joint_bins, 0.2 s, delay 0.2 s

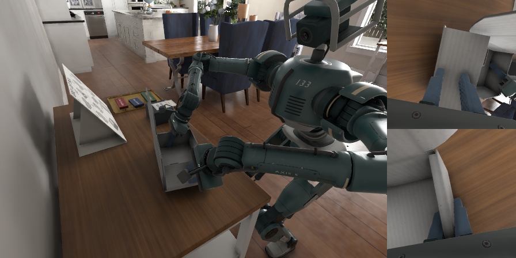R joints 94 34 -106 99 64 -68 76, 552 -132 21, 46 -2 -89, -4 -100 0, 9. L joints 105 49 -110 92 122 -49 34, 543 154 108, 22 -57 -79, -2 -81 58, 25. Torso joints 249. Base. Camera 681 559 551, -28 -79 -55, -95 32 2

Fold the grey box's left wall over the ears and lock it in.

128 128 128 128 128 128 128 19 136 108 117 129 108 130 154 130 128 128 128 128
